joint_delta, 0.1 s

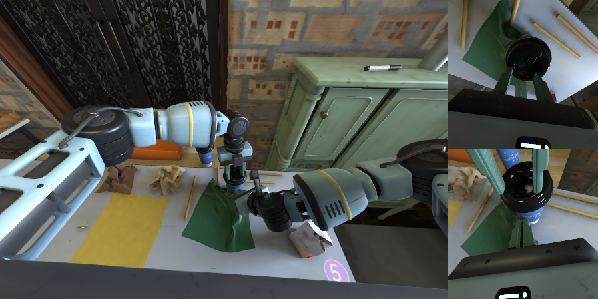R joints 105 27 -123 121 13 -58 96, 450 -37 109, 61 37 -70, 52 -85 1, 2. L joints 109 6 -103 72 103 -78 81, 496 -18 166, -15 -7 -99, 30 -95 2, 44. Torso joints 459. Base. Head 3 45. Camera 161 4 629, 71 4 -71, 5 -100 0

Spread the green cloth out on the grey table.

R486476517510504431535498 L491496491491496498499499 B500500500
